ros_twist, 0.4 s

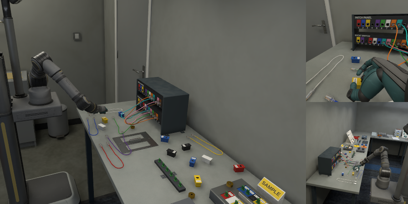R 383 -239 66, 10 68 -73, 99 -15 0, 12, tips 14 22 91, 14 57 92, 6 37 62. Base. Camera 13 -1638 706, 44 82 -36, 89 -46 5

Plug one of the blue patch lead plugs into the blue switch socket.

twist: {linear: {x: 0.002, y: 0.000, z: -0.002}, angular: {x: 0.00, y: 0.00, z: 0.00}}
gripper: {position: 0.012}
thumb: {thumb_x: 0.000, thumb_y: 0.000, thumb_z: 0.000}
index: {index_x: 0.000, index_y: 0.000, index_z: 0.000}
middle: {middle_x: 0.000, middle_y: 0.000, middle_z: 0.000}
cmd_vel: {linear: {x: 0.000, y: 0.000}, angular: {z: 0.000}}
